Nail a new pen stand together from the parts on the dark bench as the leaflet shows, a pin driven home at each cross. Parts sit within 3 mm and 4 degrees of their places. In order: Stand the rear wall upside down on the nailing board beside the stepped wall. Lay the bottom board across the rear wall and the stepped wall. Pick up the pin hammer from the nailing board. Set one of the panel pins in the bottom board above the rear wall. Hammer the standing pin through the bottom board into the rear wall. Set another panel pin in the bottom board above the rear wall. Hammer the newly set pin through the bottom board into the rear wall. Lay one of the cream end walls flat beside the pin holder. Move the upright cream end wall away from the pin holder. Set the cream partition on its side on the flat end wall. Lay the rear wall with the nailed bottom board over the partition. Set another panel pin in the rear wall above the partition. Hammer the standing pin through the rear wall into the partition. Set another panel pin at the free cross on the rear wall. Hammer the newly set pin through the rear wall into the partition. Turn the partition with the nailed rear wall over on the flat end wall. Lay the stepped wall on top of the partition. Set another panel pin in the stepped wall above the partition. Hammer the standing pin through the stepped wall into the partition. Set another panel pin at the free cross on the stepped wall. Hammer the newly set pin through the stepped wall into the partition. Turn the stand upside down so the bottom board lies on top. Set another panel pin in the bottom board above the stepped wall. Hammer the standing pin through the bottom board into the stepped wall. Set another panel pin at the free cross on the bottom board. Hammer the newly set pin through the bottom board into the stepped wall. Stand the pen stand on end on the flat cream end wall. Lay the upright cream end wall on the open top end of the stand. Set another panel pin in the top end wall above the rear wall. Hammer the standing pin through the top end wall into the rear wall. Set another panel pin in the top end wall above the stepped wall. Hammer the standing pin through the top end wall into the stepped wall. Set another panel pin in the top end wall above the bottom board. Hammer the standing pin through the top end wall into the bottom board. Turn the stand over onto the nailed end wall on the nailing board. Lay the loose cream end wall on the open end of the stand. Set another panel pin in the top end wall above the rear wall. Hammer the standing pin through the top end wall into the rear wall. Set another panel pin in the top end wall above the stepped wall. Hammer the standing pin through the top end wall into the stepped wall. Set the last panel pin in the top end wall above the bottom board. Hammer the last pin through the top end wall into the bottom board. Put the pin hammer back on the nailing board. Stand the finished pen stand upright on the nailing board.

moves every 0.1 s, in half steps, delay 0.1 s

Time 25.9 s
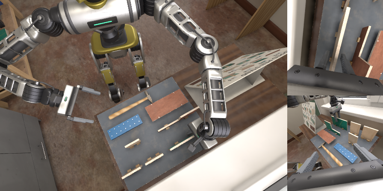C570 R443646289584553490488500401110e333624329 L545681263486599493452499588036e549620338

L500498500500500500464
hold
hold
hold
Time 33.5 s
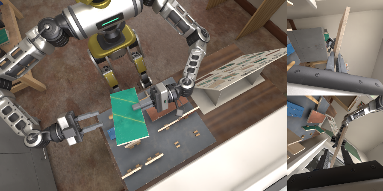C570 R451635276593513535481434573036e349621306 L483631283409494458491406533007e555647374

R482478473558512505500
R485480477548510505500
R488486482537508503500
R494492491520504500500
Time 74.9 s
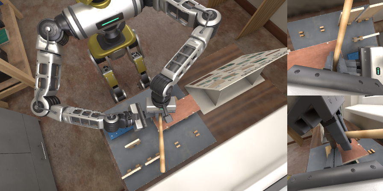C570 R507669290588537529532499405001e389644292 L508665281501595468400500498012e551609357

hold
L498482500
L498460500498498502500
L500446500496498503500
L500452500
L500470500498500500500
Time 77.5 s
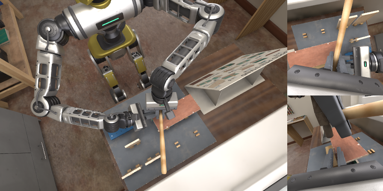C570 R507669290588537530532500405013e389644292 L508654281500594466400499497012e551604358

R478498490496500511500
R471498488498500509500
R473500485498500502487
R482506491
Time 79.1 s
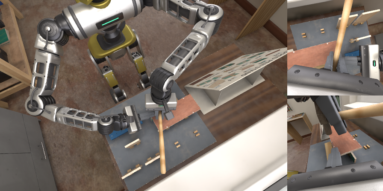C570 R501670287587540529532499405000e385642292 L508657281500594466400499497012e551605357

L502520500
L498440500
L501494494
L504578501
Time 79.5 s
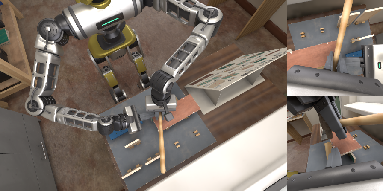C570 R502670287587540529532499405000e385642292 L508658281500594466400499497012e551607357

L502520500
L498430500
L501492494
L505592503e502540498
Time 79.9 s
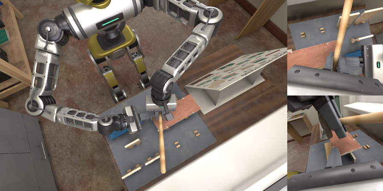C570 R502670287587540529532499405000e385642292 L508657281500594465400499497012e551607357

L504530499e500508498
L498422500e494452499
L500490492
L505600503
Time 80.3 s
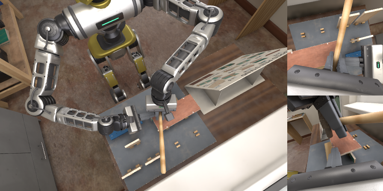C570 R502670287587540529532499405000e385642292 L508657280500594465400499497012e551606357

L502536502
L496408501
L494392491
L496446499
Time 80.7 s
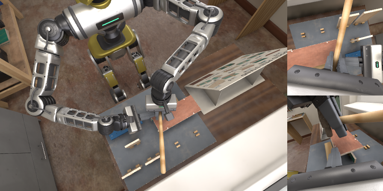C570 R502670287587540529532499405000e385642292 L508654280500594465400499497012e551607357

L500496500
hold
hold
R497524505
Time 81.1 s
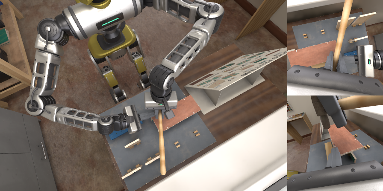C570 R501670287587540529532499405000e385642292 L507652281500594466400499497012e550603357

R495524507
hold
hold
R496522503
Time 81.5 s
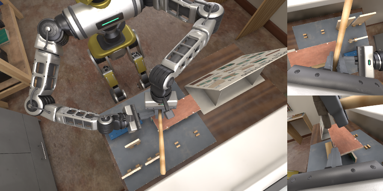C570 R501670288587540528532499405000e384642292 L507652281500594466400499497012e550603357

L502516498
L506600501
L509660504
L502540502500500500500
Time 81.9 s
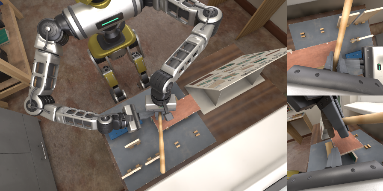C570 R501670288587540528532499405000e384642292 L508665281500594467400499497012e551607357

L496418501
R500522498 L500488492e500486502
L505608503
L504540501
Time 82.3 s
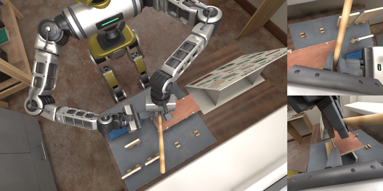C570 R501670289587540528532498405000e384642292 L508665281501594466400500497012e551607357

L498418500
L500488492
L505608503
L504540501
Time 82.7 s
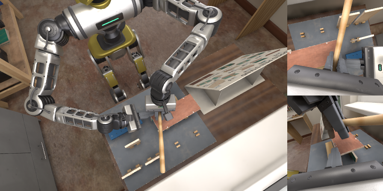C570 R501670289587540528532498405000e384642292 L508665281501594466400500497012e551608357

L498420500
L500490492
L505608505e504546499
L505540503e502512500
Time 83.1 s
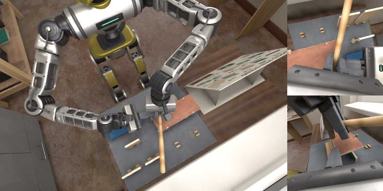C570 R501670289587540528532498405000e384642292 L508666281501594466400500497012e551608357

L498402500e494446499
L494386491e494446501
L494442501e494470499
hold
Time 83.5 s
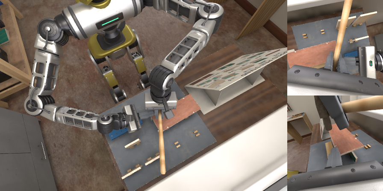C570 R501670288587540528532499405000e384642292 L507653281500594466400499497012e551604357

hold
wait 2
L502502498
hold
hold
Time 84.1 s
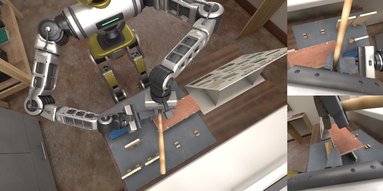C570 R501670288587540528532499405000e384642292 L507652281500594466400499497012e550603357

hold
R498508500
R498496498
R501498494
R504506491
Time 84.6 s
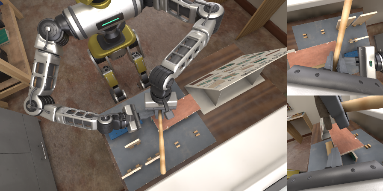C570 R501670288586541529532500405000e384641292 L508653281500594466400499497012e550603357

R505516493
R502522498
R498524502
R495524505
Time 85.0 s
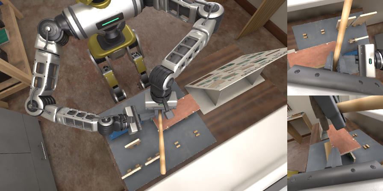C570 R502670287587541528532499405000e385642292 L507652281500594466400499497012e550603357

R495524505
hold
hold
L502516498
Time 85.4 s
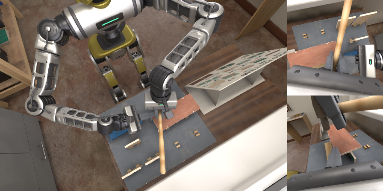C570 R501670287587540528532499405000e385642292 L507653281500594466400499497012e550603357

L508604498498500498500
L511666502495500497500
L504542501496500499500
L495420503
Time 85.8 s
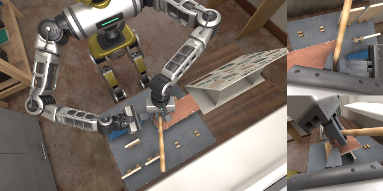C570 R501670287587540528532499405000e385642292 L508668280501593463400500497012e551611357

L500492492
L505610503
R500524500 L504540501e502510502
L498422502
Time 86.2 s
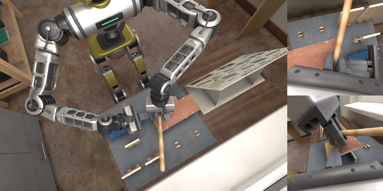C570 R501670287587540528532499405000e385642292 L508668280501593462400500497012e552612358

L501492494
L505610503
L504540501
L496406499
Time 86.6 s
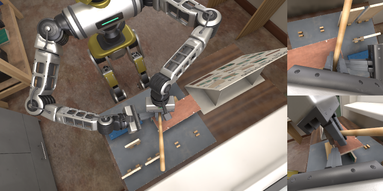C570 R501670287587540528531498405000e385642292 L508668281501593462400500497012e552611358

L494384489
L494442501
hold
hold
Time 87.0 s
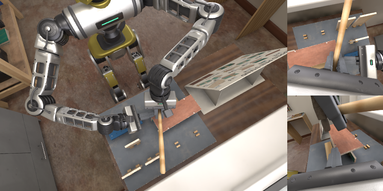C570 R501670287587540528531498405000e385642292 L507653281502593463400500497012e551604358

L502500498
hold
hold
R498514500 L500496498
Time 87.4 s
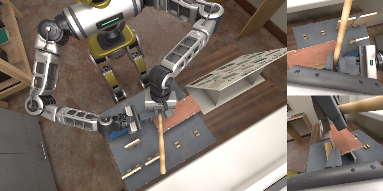C570 R501670287587540528531499405000e385642292 L508653281502593463400500497012e551604358

R498500500 L500486498
R501498496 L502486498
R504502491 L500492498
R505512493
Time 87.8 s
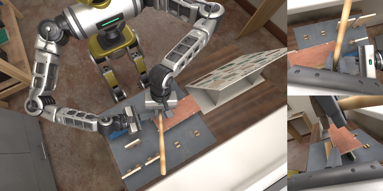C570 R501670286586542529532500405000e385641291 L508652280502593464400500497012e551603358

R501520496
R496522503
R494524509
R492524512
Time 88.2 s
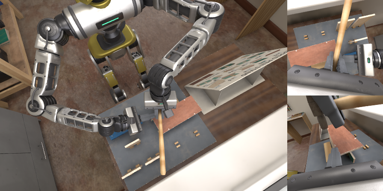C570 R502670286587540528532499405000e386642292 L507651280502593463400500497012e551603357

hold
hold
hold
L506574499
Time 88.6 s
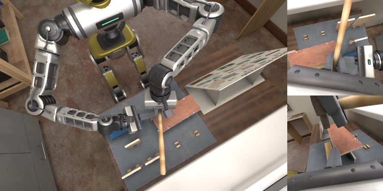C570 R501670287587540528532499405000e385642292 L507651280502593463400500497012e551603357

L513690502e510586498
L509628504500500500500
L498420500
L495372495
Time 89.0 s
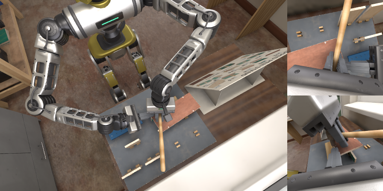C570 R501670288587540529532499405000e385643292 L508668281501593464400500497013e551611357

L495400497
hold
L502500498
hold
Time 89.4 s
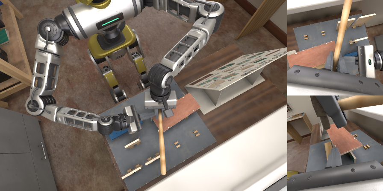C570 R502670287587540528532499405000e385643292 L508652280502593463400501497012e551603358

hold
L502518498
L503538495
L505558495
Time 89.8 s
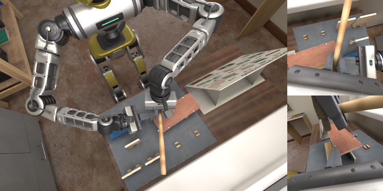C570 R501670287587540528532499405000e385643292 L508654280502593463400501497012e551604358

L505566493
L503558495500500498500
L501542496
L502528498
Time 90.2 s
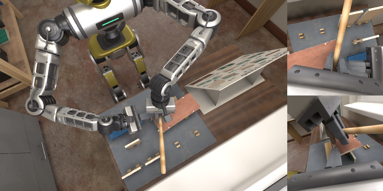C570 R502670287587540528532499405000e385643292 L508667279502593463400501497012e551610357

L502520500
L502512500
hold
hold
hold
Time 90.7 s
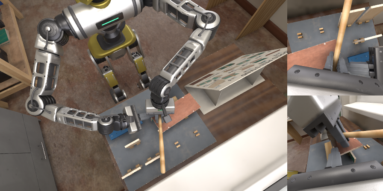C570 R501670287587540528532498405000e385643292 L508669279502593463400501497012e551612357

hold
L502504500
L502498500
L502504498
L502510498
L500512498
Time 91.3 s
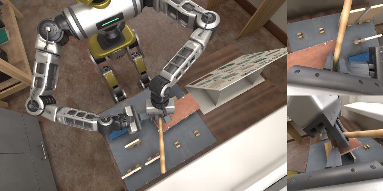C570 R501670287587540528532499405000e385643292 L508669279503593463400501497012e551611357

hold
hold
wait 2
L506502501
L511496504
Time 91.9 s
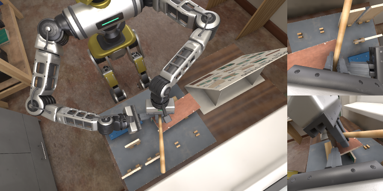C570 R501670287587540528532498405000e385643292 L508669279503593463400502497012e551612356

L518494507500500500500
L520496508
L515500505
hold
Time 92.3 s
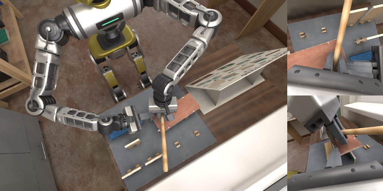C570 R501670287587540528532499405000e385643292 L511668281502593463400501497012e553611359

L500508498
L500514498
L502516500
L502514500
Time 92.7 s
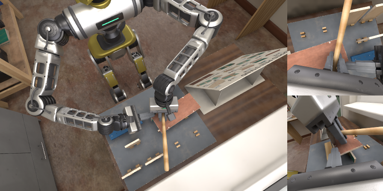C570 R501670287587540528532499405000e385643292 L512670281503593463400502497012e553612359

hold
L502512498
hold
hold
R498522500
